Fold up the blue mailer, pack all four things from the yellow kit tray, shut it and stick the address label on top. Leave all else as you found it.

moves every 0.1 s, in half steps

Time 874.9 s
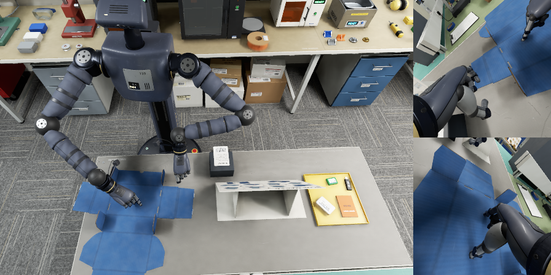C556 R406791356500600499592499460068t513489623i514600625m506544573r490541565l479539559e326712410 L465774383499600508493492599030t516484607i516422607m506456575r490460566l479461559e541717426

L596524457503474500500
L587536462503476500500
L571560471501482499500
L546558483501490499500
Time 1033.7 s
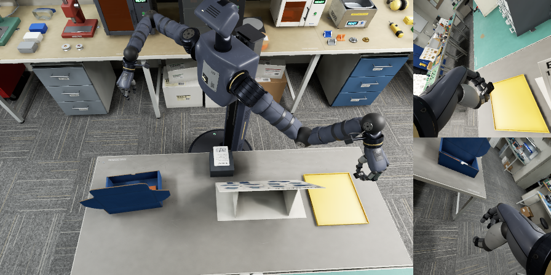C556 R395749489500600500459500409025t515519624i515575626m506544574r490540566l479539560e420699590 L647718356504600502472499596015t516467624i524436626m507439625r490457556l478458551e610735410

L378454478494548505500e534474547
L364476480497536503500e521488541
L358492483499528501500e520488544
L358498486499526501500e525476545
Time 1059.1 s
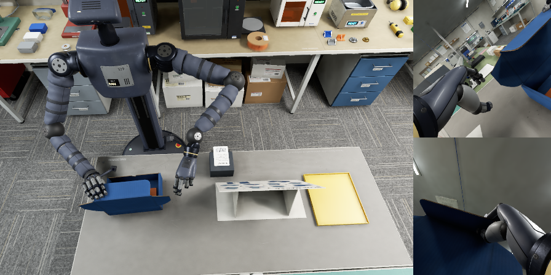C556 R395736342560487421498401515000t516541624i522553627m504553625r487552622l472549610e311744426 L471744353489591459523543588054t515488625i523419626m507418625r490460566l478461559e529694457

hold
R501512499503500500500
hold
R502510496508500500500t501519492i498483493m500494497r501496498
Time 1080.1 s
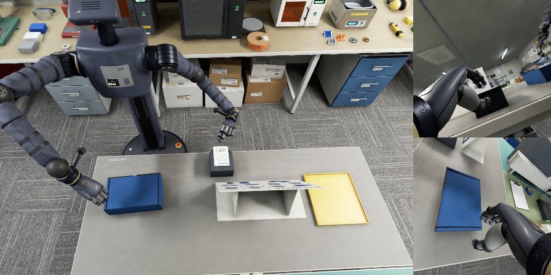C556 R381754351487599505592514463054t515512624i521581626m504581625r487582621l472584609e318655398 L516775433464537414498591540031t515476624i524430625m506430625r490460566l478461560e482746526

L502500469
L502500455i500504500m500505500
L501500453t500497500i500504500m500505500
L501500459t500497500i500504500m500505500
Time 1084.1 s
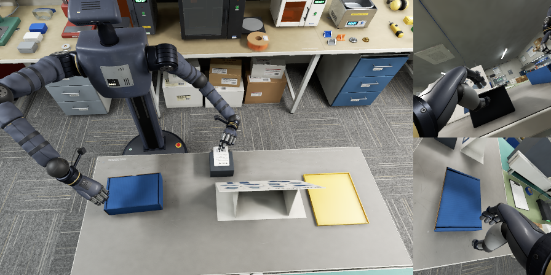C556 R381754351487599505592514463054t515512624i521581626m504581625r487582621l472584609e318655398 L517775419463537415499591541029t515475625i523432626m506431625r491460566l479461559e486749518

hold
hold
L499500501
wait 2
L499500501
hold
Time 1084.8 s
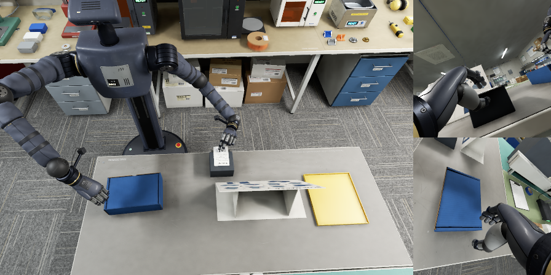C556 R381754351487599505592514463054t515512624i521581626m504581625r487582621l472584609e318655398 L517775419464537415499591541029t515475625i523432626m506431625r491460566l479461559e486749518

L499500501
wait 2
Lt500493500i500506500m500505500
hold
Lt500493500i500506500m500505500
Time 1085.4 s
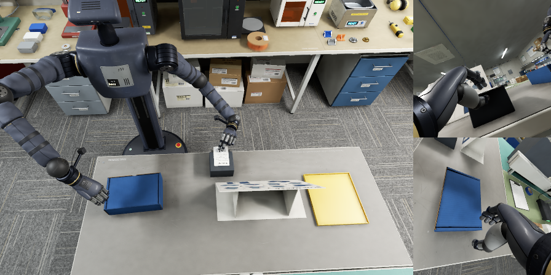C556 R381754351487599505592514463054t515512624i521581626m504581625r487582621l472584609e318655398 L517775419464537415499591541018t515469625i523437626m506436625r491460566l479461559e486749518

Lt500494500i500506500m500505500
Lt500494500i500506500m500505500
Lt500494500i500506500m500505500
Lt500494500i500506500m500505500
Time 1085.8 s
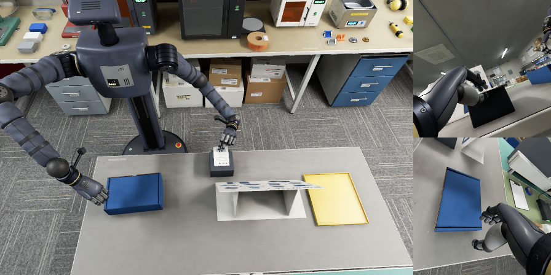C556 R381754351487599505592514463054t515512624i521581626m504581625r487582621l472584609e318655398 L517775419464537415499591541005t515463625i524443626m506441625r491460566l479461559e486749518

Lt500494500i500506500m500505500
Lt500495500i500506500m500505500
Lt500496499i500502499m500501499
Lt501491497i499505498m500503498r500499499l500500499
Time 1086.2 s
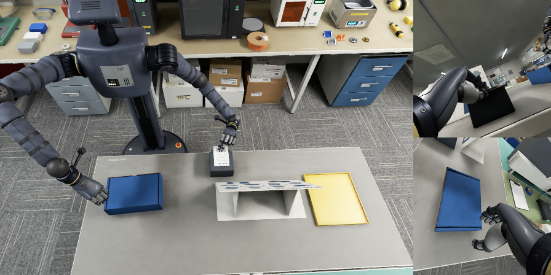C556 R381754351487599505592514463054t515512624i521581626m504581625r487582621l472584609e318655398 L517775419464537415499591541000t515459625i524446626m507444626r491460566l479461559e486749518

Lt501486494i498507496m499506496r500500497l501500497
Lt501485494i498509496m499507496
Lm499508496r500500497
Lm500507497r500500497l501499498
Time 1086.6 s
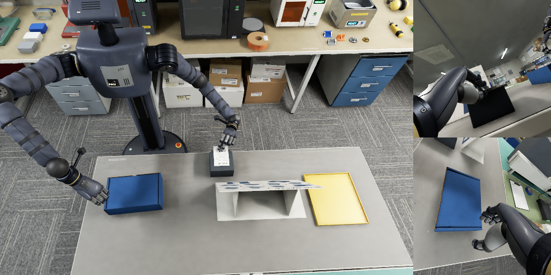C556 R380754351487599505592514463054t515512624i521581626m504581625r487582621l472584609e318655398 L517775419464537415499591541000t515458624i525447625m506444625r491460563l479461556e486749518

L501500501l500500498
Li497509497r500500497l500500498
Lr499500497l500500498
hold
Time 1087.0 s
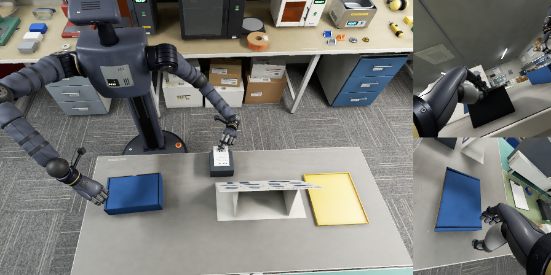C556 R380754351487599505592514463054t515512624i521581626m504581625r487582621l472584609e318655398 L517775419464537415499591541000t515458624i524447626m507444625r490460559l479460553e486749518

L501494501r500499497l500499498
L500486500
L501478499
L502472496t502486495m499505498r499499499l500499499
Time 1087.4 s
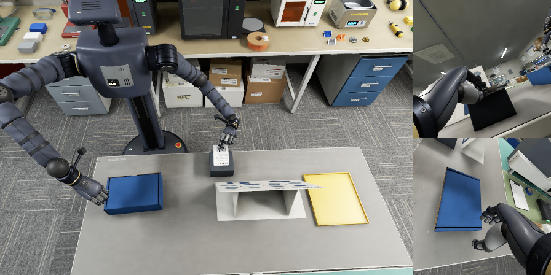C556 R381754351487599505592514463054t515512624i521581626m504581625r487582621l472584609e318655398 L517773419464538415498591541000t515460625i523450625m506447624r491459557l479460552e486748519

L502468493
L500462492t502481493i499504498r499499499l500499499e498496504
L499458493r500498499
L499450496
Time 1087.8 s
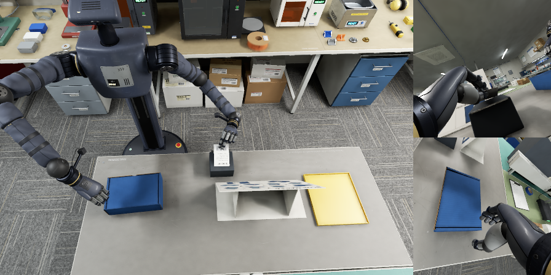C556 R381754351487599506592514463054t515512624i521581626m504581625r487582621l472584609e318654398 L517765417463537415499591541000t515461625i523451624m506448624r490458556l478458551e487747521

L500458500t502482494i499506498m500504498
L500466494t501484495
L499466499t501488496i499505498m500503499
L500464508
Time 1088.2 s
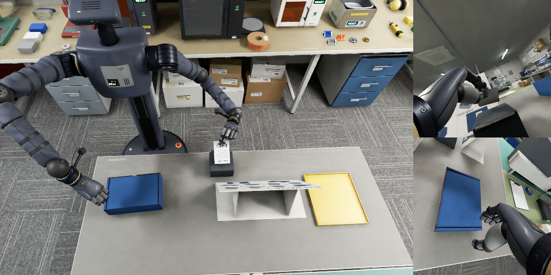C556 R381754351487599506592514463054t515512624i521581626m504581625r487582621l472584609e318655398 L517757417464538415499591541000t515460625i523451625m506448624r490457556l478458551e488744524

L498474510t501488496
L498490504
hold
hold
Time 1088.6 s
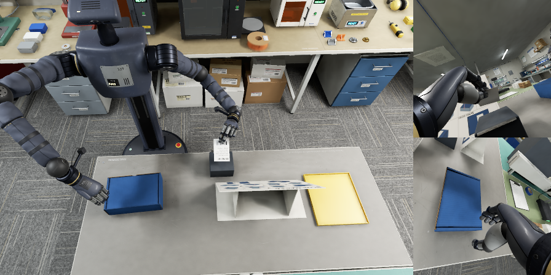C556 R381754351487599505592514463054t515512624i521581626m504581625r487582621l472584609e318655398 L517755417464538415499591541000t515460625i523451625m506448624r490457556l478458551e488743526

hold
hold
L459498478500498500500
L417496453
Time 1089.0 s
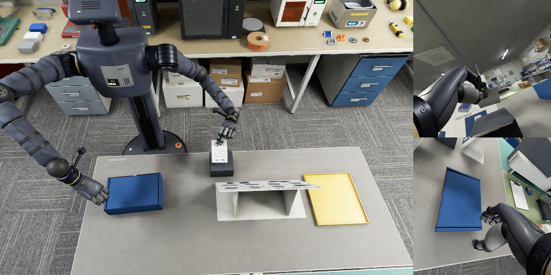C556 R381754351487599505592514463054t515512624i521581626m504581625r487582621l472584609e318655398 L511755414464537415498591541000t515460625i523451625m506448624r490457556l478458551e487744526

L397496442500498500500
L397496442500498500500i498506498m500504498e457528491
L400496443500498500500t502486495i498507497m499505497
L401494444500498500500t502484495i498508497
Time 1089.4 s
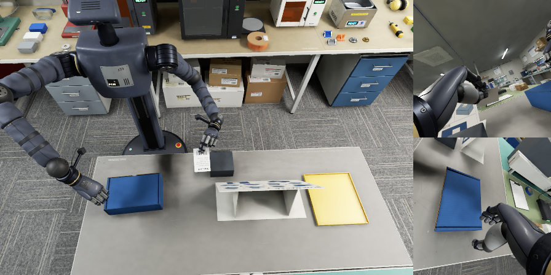C556 R380754351487599505592514463054t515512624i521581626m504581625r487582621l472584609e318655398 L489754402465537414498591541000t515461625i523451625m506448623r490457556l478458551e478749524

L401494444500498500500
L398496444500496500500
L398496444
L398496444e462528461
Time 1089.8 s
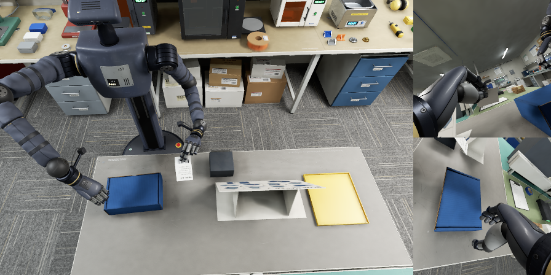C556 R380754351487599505592514463054t515512624i521581626m504581625r487582621l472584609e318655398 L468753390467537413497591541000t515460626i523451625m505448623r490457556l478458551e472754519

L400496443500498500500
L400496443
L400496443
L401498444500498500500
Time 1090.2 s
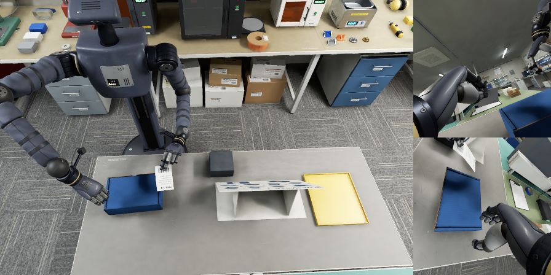C556 R381754351487599505592514463054t515512624i521581626m504581625r487582621l472584609e318655398 L446752378468537413496591540000t515460626i523451625m505448623r490457556l478458551e463760509

L401498447
L403500450501498499500
L411500459i498508496
L420504468
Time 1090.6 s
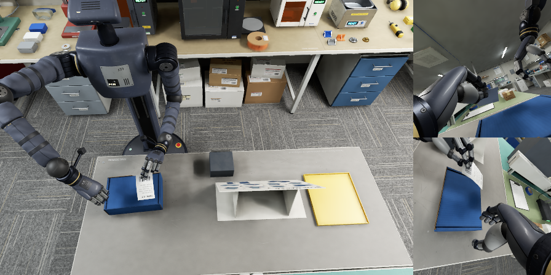C556 R380754351487599505592514463054t515512624i521581626m504581625r487582621l472584609e318655398 L426752368470538413496591541000t515460626i523451625m505448623r490457556l478458551e452763498

L425506476
L432508481t502489496i498506497m500503499e447498480
L445516487e457496488
R506502500 L462526494e465496494
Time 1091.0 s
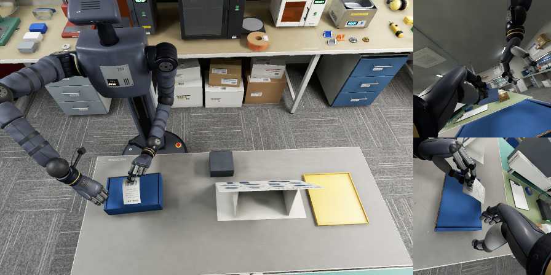C556 R380754351487599505592514463054t515512624i521581626m504581625r487582621l472584609e318655398 L413755364469538413496591541000t515461625i523452624m505448624r490457556l478458551e440763494

R530512500500494503500 L481534503508500500500
R558522499501486504500 L495538510517500501500
R575528500501484504500 L502538511524500503500
R577528498501484504500 L501538513529500506500
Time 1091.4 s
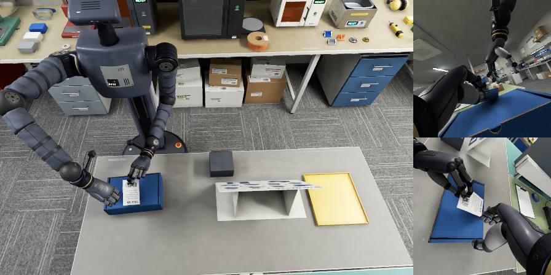C556 R392759350484599505594517471054t515512624i521581626m504581625r487582621l472584609e327659394 L412763366469549418495585553000t515461625i523452624m505448624r490457556l478458551e442763495

R572528499501484504500e556546482 L499536511537500505500
R567526499501486504500e546552485 L498532510539500505500
R540518499500492503500e523536493 L500522506528500501500t502486496i498507497m500504498
R514506498e509512498 L500510503t502485495i498508497
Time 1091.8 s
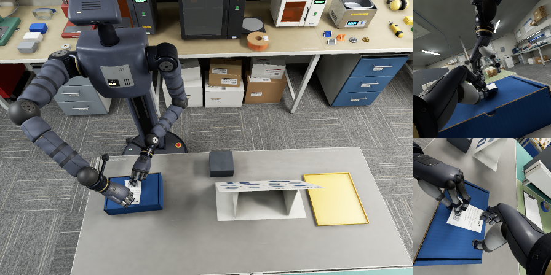C556 R404764350481598505596520479054t515512624i521581626m504581625r487582621l472584609e337668391 L412770368468565431493571570000t515461625i523452624m506448624r490457556l478458551e459764491

Lt502486496i498507497
L497498503t502488497i498506498m500503499
Lt502488496
R500500500
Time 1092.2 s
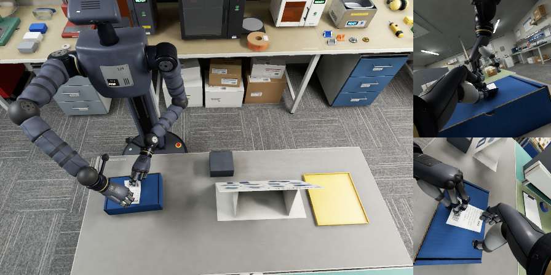C556 R403764350481598504596519479054t515512624i521581626m504581625r487582621l472584609e337668391 L411770368468565431493571570000t515461626i523452625m506448624r490457556l478458551e460764490

R503500500 L504500499m500503498
hold
L501498499
hold
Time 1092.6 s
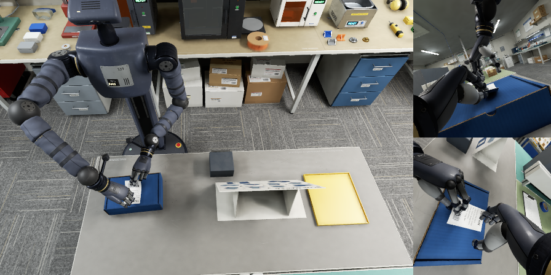C556 R404763350481598504596519479054t515512624i521581626m504581625r487582621l472584609e337668391 L412769368468565431493571570000t515461625i523452625m506448623r490457556l478458551e460764490

R497500500
L499500501
R499510501
R500532503e496532496
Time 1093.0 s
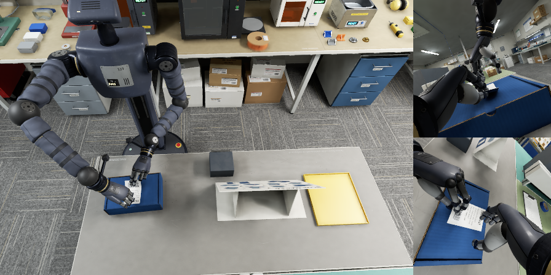C556 R403765350481598504596519479054t515512624i521581626m504581625r487582621l472584609e337668391 L412769368468565431493571570000t515461625i523452625m506448623r490457556l478458551e460764490

R500542503e495544494
R500538500e496540496
R500526500e497528497
R496526501i499503500m500502501e500524497
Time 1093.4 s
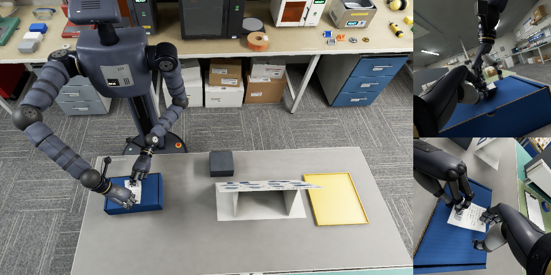C556 R404770350483598503596518479051t515512624i522578625m504579624r487582621l472584609e335676390 L412769368468565431493571570000t515461625i523451625m506449623r490457556l478458551e460764490

R494528500i499505500e500518500 L500502497
Ri499506501 Lt502486496i498508496
R493526501i499508501m500505502 Lt502487496i498507496m500502499
Ri499509501m500506502
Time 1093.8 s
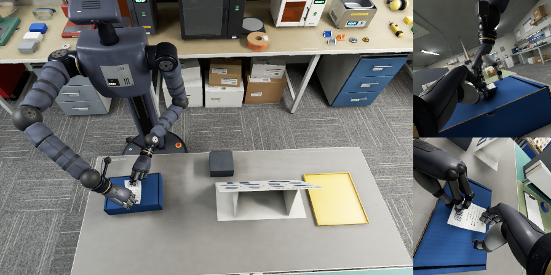C556 R404770350484599503596516479050t515512624i521577624m504578624r487582621l472584609e334677390 L411769369468565431493571570000t515461625i523451624m506449623r490457556l478458551e460764490

Ri499510501m500507502 Lt502488496i499506497
Ri499511501
R493518501i499512502m501508503
R496508501m501508503e497508500 Li497508497
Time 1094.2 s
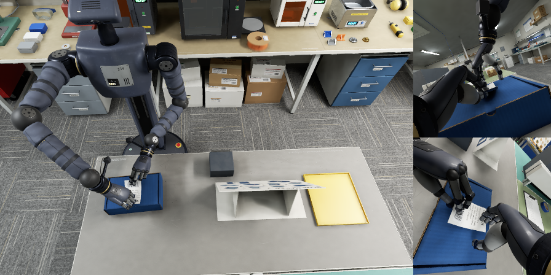C556 R404770350483599503596517479053t515512624i521579626m504581625r487582621l472584609e334677390 L412769368468565431493571570000t515461625i524451624m506448623r490457556l478458551e460764490

R496498504i498512501m501508502e494502500 Li498507497
R495490512 Li498507497
R493488525 L501500499
R493490536i501498500m500499500
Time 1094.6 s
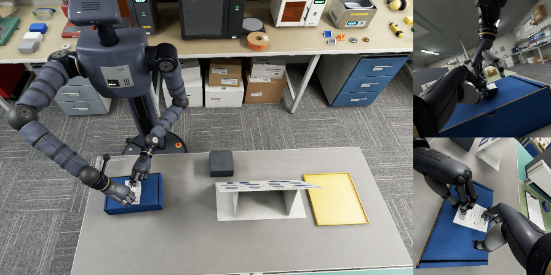C556 R402768354481598504596519479061t515512624i519590626m505587627r487582621l472584609e332674391 L412770368468565431493571570000t515461625i523452624m506448623r490457556l478458551e461764490

R493500536i501493500m499495499
R496510525i501492500
R497520511i501495499m500496499
R500524503
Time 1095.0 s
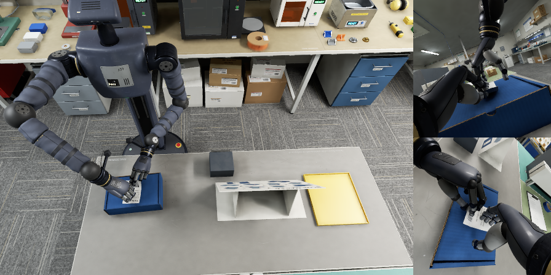C556 R402769358482598504596518479055t515512624i521581625m504582625r487582621l472584609e331672391 L412770368468565431493571570000t515461625i523451624m506449623r490457556l478458551e461764490

R497526503m500499500
R494528503 Lt502486495i498508496
R493528504 Lt502484495m500503499
Rm500503501 Li497509496
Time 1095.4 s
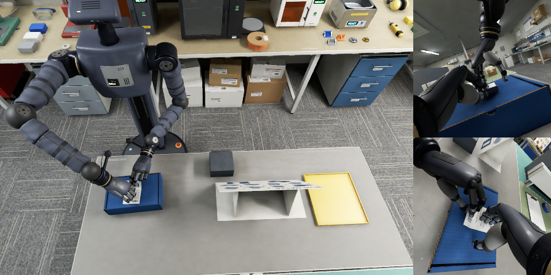C556 R403770358484599503596516479051t515512624i521578624m504579624r487582621l472584609e331673391 L412770368468565431493571570000t515461625i524451624m506449623r490457556l478458551e460764490

Ri500504502m500504502
Ri500505502m500505502
Ri500506502
Ri499507501m499506501
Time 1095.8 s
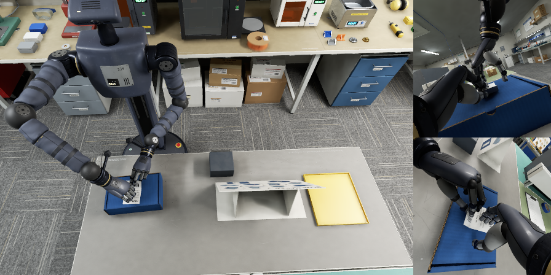C556 R403770358484599503596516479051t515512624i521578625m504579625r487582621l472584609e330673391 L412770368468565431493571570000t515461626i523451624m507449623r490457556l478458551e460764490

Ri499507501m499507501 L499496499
Ri499508501 L500496500
Ri500509501
Rm500507502 Lt501492498i499505498m500501499
R494528503i500509501 L500492497t500501500i501500500m500501500
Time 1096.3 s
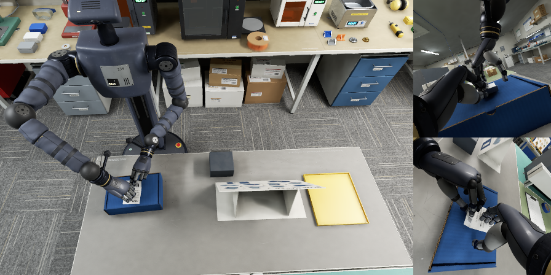C556 R403770358485599503596516479053t515512624i521579625m504581625r487582621l472584609e330673391 L412770368468565431493571570000t515461626i523451624m507449623r490457556l478458551e460764490

Ri500510500 L502488496t500502500i500498500m500498500
L500484494t500502500i500497500m500497500
Ri500511500m500507501 L502482496t501502499i499495500m500495500
L503480497t501504499i500491501m500491501r500501502l500501501
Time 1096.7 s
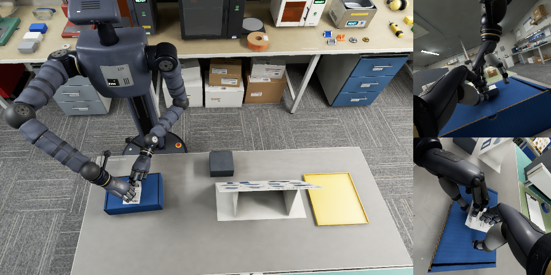C556 R403770358485599503596516479053t515512624i521579625m504581625r487582621l472584609e330673391 L412768367468565431493571570006t513469627i523448624m507447623r490457556l478458551e462764488

Ri500512500m500508502 L501476499t502504498i501489501m500491502r500503503l501502505
R494528503 L501470504t503500497r500502506l500501504
Ri500513500m500508502 L500466508t504496496i501495500m500496501r500501504l501502504
Rm500508502 L501462513t505491496l500501504
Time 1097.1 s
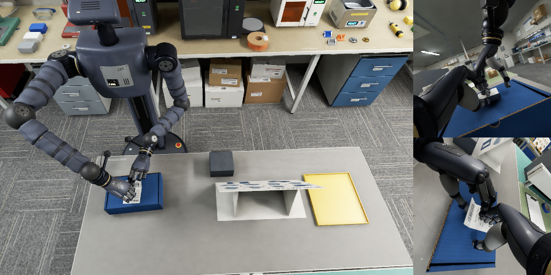C556 R403770358485599503597516479054t515512624i522581625m504581625r487582621l472584609e330673391 L412765367469565431493571570027t511480625i523438625m507438625r490460561l478460555e463764487

Ri499511500 L499456517t506488496i500499500r500499504l501501504e526494496
L498452518t507484496
L496450522t508483496r500500502
Ri499504500m499500501 L496460525t506488497r500500502
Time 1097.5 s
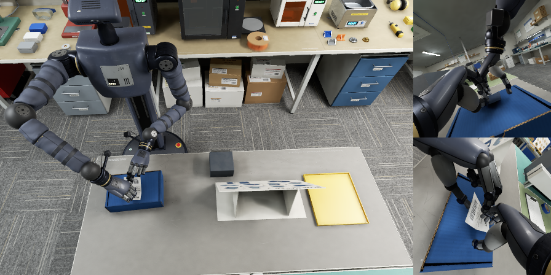C556 R403770358485599503597515479058t515512624i522587625m505583625r487582621l472584609e330673391 L412758370469565431493571570022t513474623i524437625m507437625r490459565l479461559e466763487

Ri498504501 L493460525t507487498r500501501
R486530499i497503501m498502501 L495466521500502503500t508485497
Ri497503501 Lt509484497
R487530498i496502500m499502501 Lt509483496
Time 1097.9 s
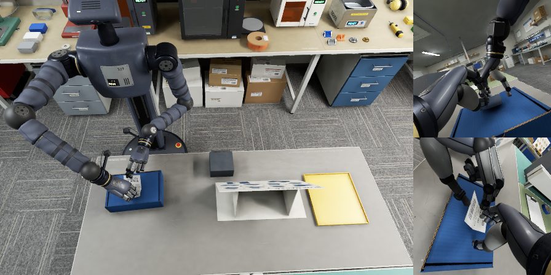C556 R403770359486599503597515480057t515512624i523586626m504583625r487582621l472584609e329673391 L412755373469565431493571570022t512473625i524437625m507437625r490460566l479461559e467763488

Ri496501500 Lt509484496
Ri496500500m500501501 Lt499501501
Ri497498500m500500501 Lt495509503
Ri497497500m501500501 Lt495510503
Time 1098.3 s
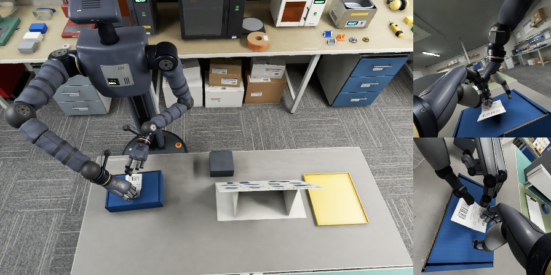C556 R403770359485599503597515480057t515512624i521586625m503583625r487582621l472584609e330674391 L411752374468565431493571570012t518464623i524437625m507437625r490460566l479461559e468763488

Ri497497500m501500501
Ri497496501
Lt499501500
Ri498496501m501501501
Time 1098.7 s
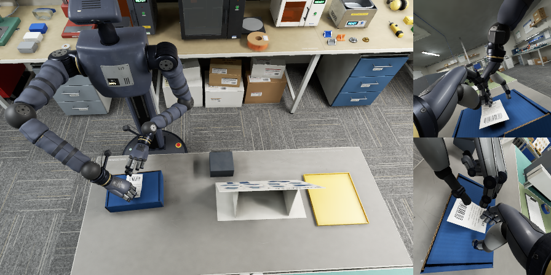C556 R404770359485599503597515479056t515512624i521585626m503582626r487582621l472584609e330674391 L411752374468565431493571570017t516469624i524437625m507437625r490460566l479461559e468763488

Ri498495500 L499504493
Rm501501500 Lt500501500i500499500m500499500
R486518496i498494500 L519504512t500510500i500490500m500491500
R485500498i498493500 L550504544t500518500i500482500m500482500
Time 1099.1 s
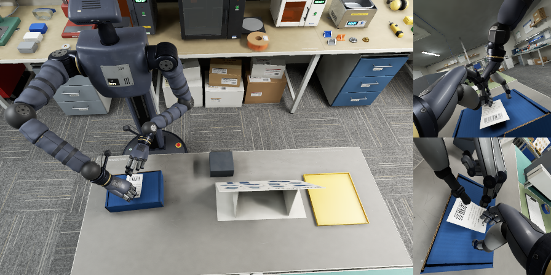C556 R403770359485599503597515480056t515512624i520584626m504582625r487582621l472584609e330673391 L413753375468565431493571570022t515471624i524435625m507434625r490460566l479461559e469763489

R489480518 L578502556503508497500t500521500i500480500m500480500
R500464551i501498500 L594498547509520492500
R508468571i502502500m500499500 L600494533511530488500t500507500
R509490573i502503500 L598492522512534486500
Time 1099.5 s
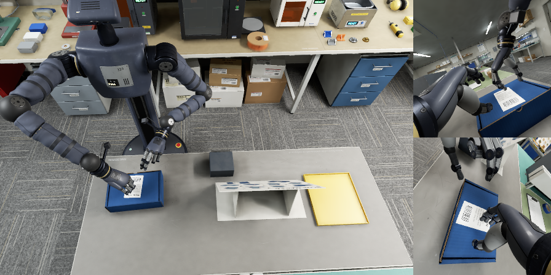C556 R402764367482598504596519479054t515512624i520579626m504583626r487582621l472584609e331662393 L431753385463570439506567574061t515491624i524415625m507415625r490460566l479461559e499749495

R504510558 L594492515513534485500
R500522530 L593492513515534484500
R497528508i500501500 L586492514513532485500
R497522500 L563494510509524489500
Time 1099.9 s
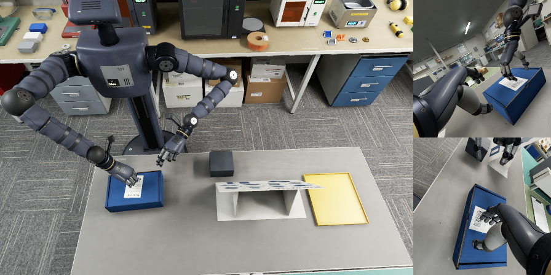C556 R403768375481598504596519479054t515512624i521581626m504582626r487582621l472584609e337658393 L450751389458579456532558575062t515492624i524415625m507415625r490460566l479461559e528712488

R499514501 L539496505507514493500
R500508500 L525498504504510496500
R500506500 L524498505504510496500
R500508500 L522500504503510494500
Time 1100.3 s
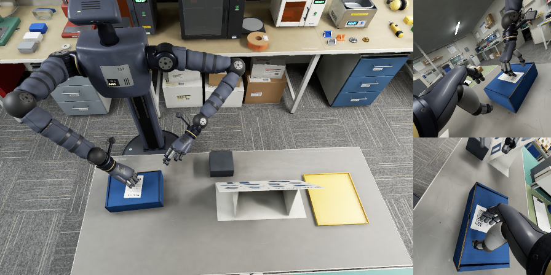C556 R403770375481598504596519479054t515512624i521581626m504581625r487582621l472584609e338659393 L457751390457583463541554574062t515492624i524415625m507415625r490460566l479461559e533697485

R500510500m499500500 L527498503503508494500
R497512500 L525498504503508497500
R497516500m499502500 L527498503503508497500
R497518500 L518502502504508496500
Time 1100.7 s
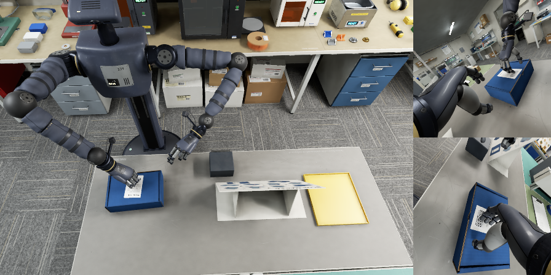C556 R403770375483598504596518479052t515512624i521579625m504580625r487582621l472584609e338660393 L463750391458584467547552572062t515492624i524415625m507415625r490460566l479461559e534689484

R494518500i500503500
R493518501i500505500m500504501
R493518501 L499502499
R483516499i500506501
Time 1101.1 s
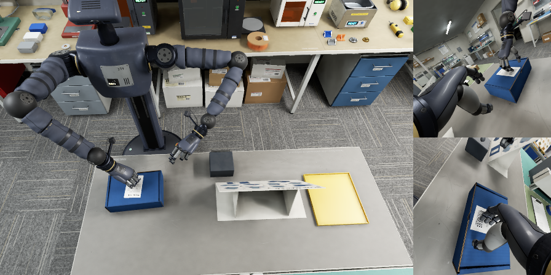C556 R403770375483599503596517479052t515512624i521579625m504580624r487582621l472584609e338660393 L464750392458585469549550572062t515492624i524415625m507415625r490460566l479461559e534688484

R468514497m500504502
R461514487i500505501m500503502
R468516470
R480516456i499497500
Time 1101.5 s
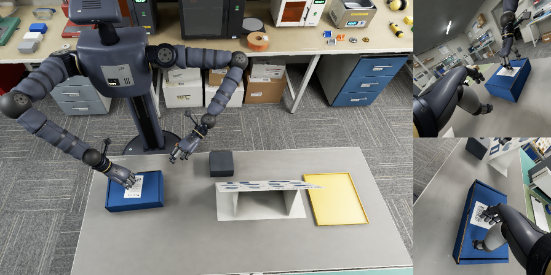C556 R399770373484599503597517480058t515512624i522587625m504583626r487582621l472584609e331662393 L464750392458585469549550572062t515492624i524415625m507415625r490460566l479461559e534688484

R488516448i499496500m500500501
R496516445i498497500
R499516445i498498501m499502501
R505516452m499504501
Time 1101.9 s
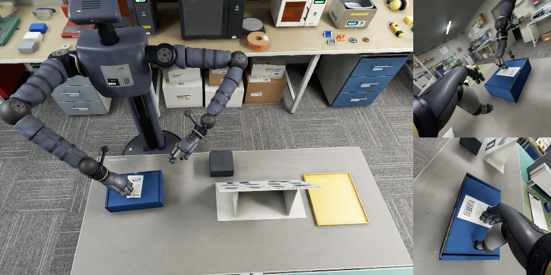C556 R399770363483598504596517480052t515512624i522580625m505579625r487582621l472584609e328670392 L464750392458585469549550572062t515492624i524415625m507415625r490460566l479461559e534688484

R516516461
R531516477i498505500m499506501
R543516491i498508500m499507501 L502502496
R548516505i499511500m499508502
